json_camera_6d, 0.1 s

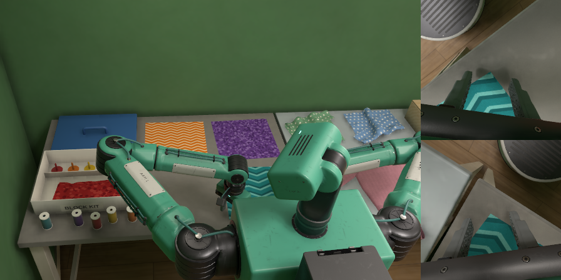R 316 250 1430, -5 75 66, -65 47 -59, 53. L 69 248 1402, -6 75 66, -76 -46 46, 54. Base. Camera 1136, 5 -75 -66
{"right": {"position": [0.316, 0.250, 1.430], "rotation": [0.757, 0.458, -0.466, -0.651, 0.474, -0.593], "gripper": 0.053}, "left": {"position": [0.069, 0.248, 1.402], "rotation": [-0.645, 0.474, -0.600, -0.762, -0.458, 0.458], "gripper": 0.054}, "base": [0.000, 0.000, 0.000]}

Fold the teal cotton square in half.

{"right": {"position": [0.317, 0.256, 1.435], "rotation": [0.758, 0.457, -0.465, -0.650, 0.474, -0.594], "gripper": 0.053}, "left": {"position": [0.068, 0.259, 1.412], "rotation": [-0.645, 0.476, -0.598, -0.762, -0.457, 0.458], "gripper": 0.054}, "base": [0.000, 0.000, 0.000]}
